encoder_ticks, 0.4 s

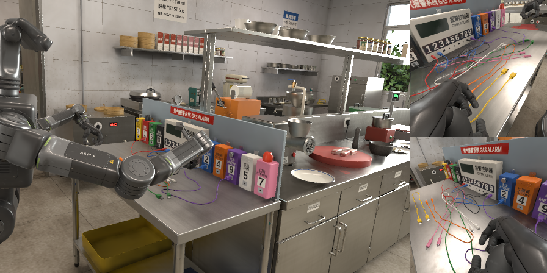R joints 73 16 -53 57 100 -72 -3, 576 12 133, -48 47 -74, 71 71 -1, 10, tips 18 29 106, 17 65 108, 7 43 74, -10 40 66, -21 40 59. L joints 2 64 33 65 100 -99 -37, 334 578 84, -16 -48 -86, -95 32 0, 10, tips 17 -29 106, 18 -65 107, 7 -43 74, -10 -40 66, -22 -39 60. Torso joints 248. Base. Camera 130 -1123 526, 44 87 -21, 90 -44 6
2880,2229,1442,2693,3187,1231,2017,10,18,29,106,17,65,108,7,43,74,-10,40,66,-21,40,59,2068,2775,2425,2788,3188,923,1627,10,17,-29,106,18,-65,107,7,-43,74,-10,-40,66,-22,-39,60,248,0,0,2048

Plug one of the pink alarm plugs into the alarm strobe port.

2881,2226,1440,2693,3185,1233,2020,10,17,29,107,17,65,108,7,43,74,-10,40,66,-21,40,59,2071,2776,2422,2780,3188,922,1621,10,17,-29,106,17,-65,107,6,-43,75,-10,-40,66,-20,-39,59,248,1,-50,2023
